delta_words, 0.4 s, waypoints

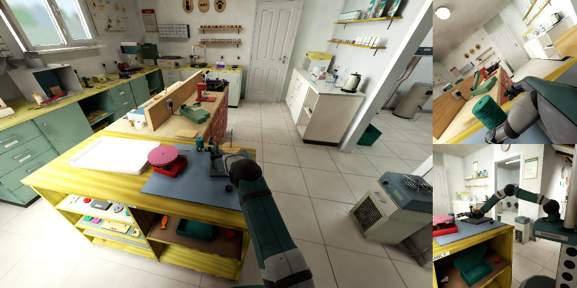R -75 614 829, -78 21 59, 61 3 79, 80, tips 15 -1 124, 21 94 126, 4 95 125. Base. Head 0 36. Camera 1537, 0 59 81, 100 0 0

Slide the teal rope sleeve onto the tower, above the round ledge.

R right 4 down 4 away 8 tipright 1 open 1t500500500i500500500m500500500 B500500500
